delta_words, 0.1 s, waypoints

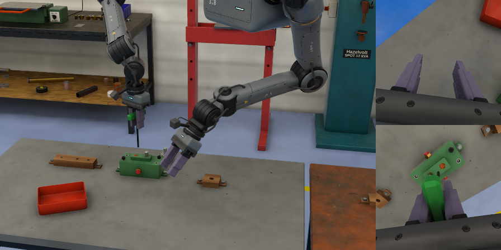R -187 768 1719, 0 100 0, -78 0 62, 22. L -64 792 1435, -57 78 -26, -42 0 91, 52. Base. Camera 971, 0 41 91, 100 0 0

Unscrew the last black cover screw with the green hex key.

R right 32 up 1 away 4 cw 51 close 21 L right 0 tipaway 0 B500500500
